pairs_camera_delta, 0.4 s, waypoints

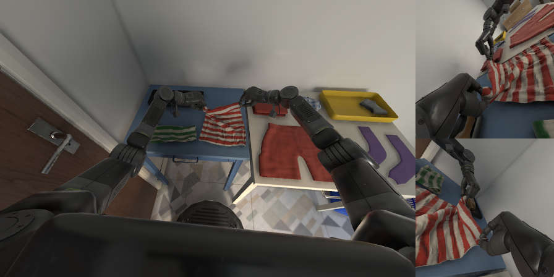R 181 -182 733, -35 20 91, -79 -59 -17, 0, tips 15 38 124, 19 52 125, 7 45 62, -11 43 55, -22 42 51. L -28 -161 751, 35 31 88, -86 47 18, 0, tips 14 -44 122, 17 -53 124, 7 -45 62, -10 -43 56, -22 -42 51. Base. Head 5 55. Camera 1372, 0 -54 -84

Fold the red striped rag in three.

R: position x=+1 y=+10 z=-6 rotation rx=+0.0 ry=-0.1 rz=+0.0 thumb thumb_x=+2 thumb_y=+16 thumb_z=-6 index index_x=+0 index_y=-13 index_z=-5 middle middle_x=-1 middle_y=+0 middle_z=+0 ring ring_x=+0 ring_y=+0 ring_z=+0 little little_x=+0 little_y=+0 little_z=+0 | L: position x=-1 y=+1 z=+1 rotation rx=+0.0 ry=-0.1 rz=+0.1 thumb thumb_x=+6 thumb_y=-27 thumb_z=-15 index index_x=+6 index_y=+29 index_z=-17 middle middle_x=+0 middle_y=+0 middle_z=+1 ring ring_x=+0 ring_y=+0 ring_z=+0 little little_x=+1 little_y=+1 little_z=+0
